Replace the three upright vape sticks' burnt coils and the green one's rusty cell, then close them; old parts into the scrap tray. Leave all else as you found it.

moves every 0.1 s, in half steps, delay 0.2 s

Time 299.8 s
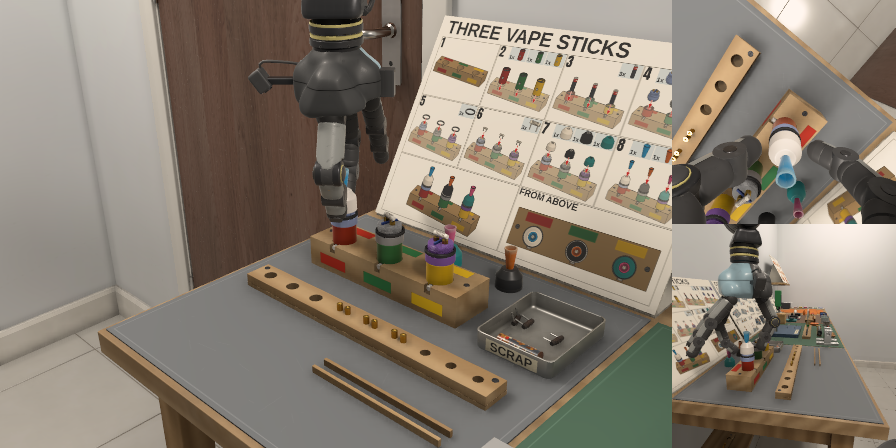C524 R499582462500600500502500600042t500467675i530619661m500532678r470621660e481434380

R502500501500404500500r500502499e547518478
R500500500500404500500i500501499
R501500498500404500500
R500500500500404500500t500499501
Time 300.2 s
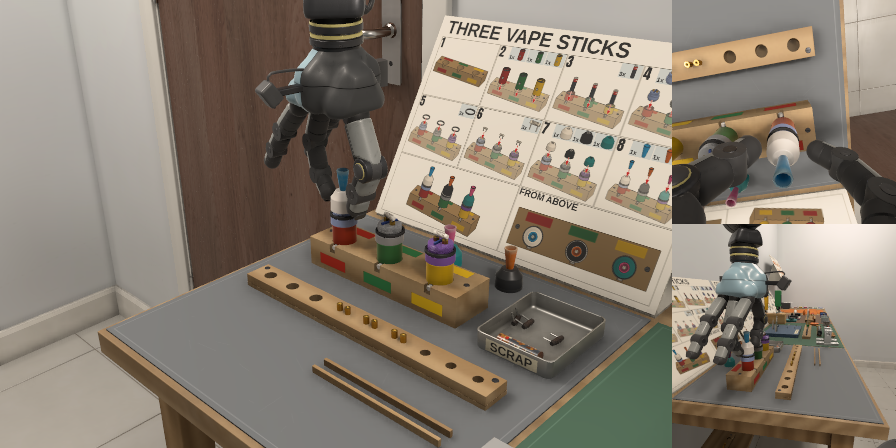C524 R499582462500600500433500574042t500467675i530624657m500532678r470625657e491437375

R500500500500414500500t500503501m500496500
R500500500501426498500t500506500m500493500
R498500499501446498500t500505500m500495500
R500500500500468500500t500505500m500495500
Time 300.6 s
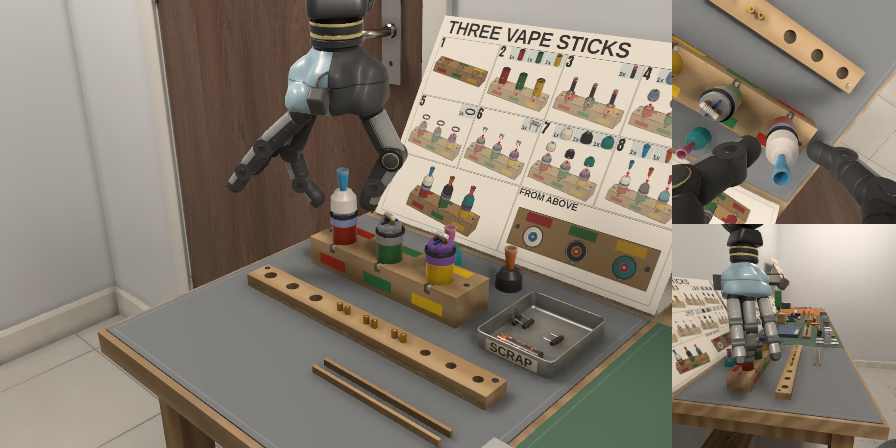C524 R499582462500600500401500515040t500467676i530625657m500530678r470625657e499441371

R502500501500490500500t500501500m500495500
R500500500500508500500t500502499i500499501m500497499
R498500499500532500500t500505498i500497503m500493497r500497503
R500500500499556502500t500508497i500493506m500489496r500492506e482490508
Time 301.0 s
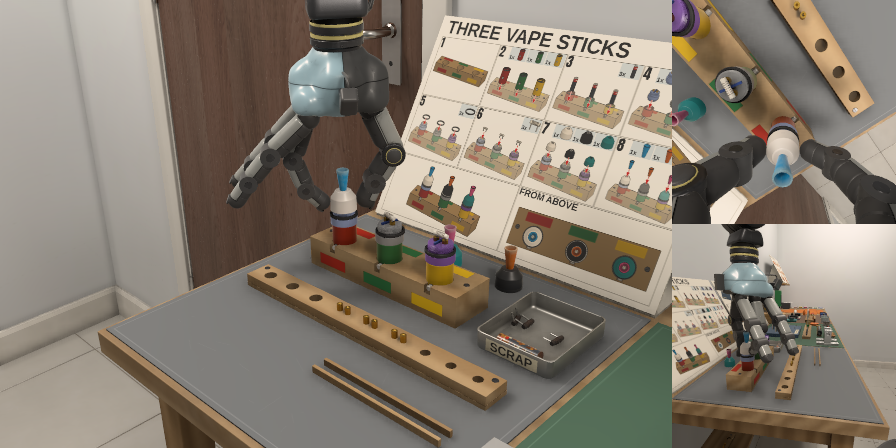C524 R499582462501600500400501495030t500472676i530624657m500524678r470625657e500442370

R500500500499576502500i500492506r500491507
R500498500500590500500t500509498i500492506m500489497r500490508
R498498499500596500500t500508498i500492506r500495504
R500498500500598500500i500492505r500498502
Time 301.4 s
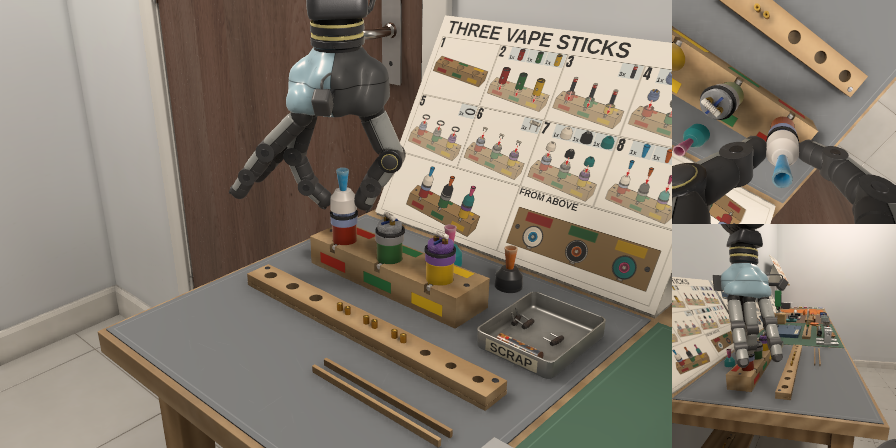C524 R499582462500600500409500541027t500473675i530617663m500523677r470613667e494439374

R500500500500598500500i500492505r500498501
R500500500500596500500i500492505
R501498498500596500500i500492504e464486516
R501500498500596500500i500492504
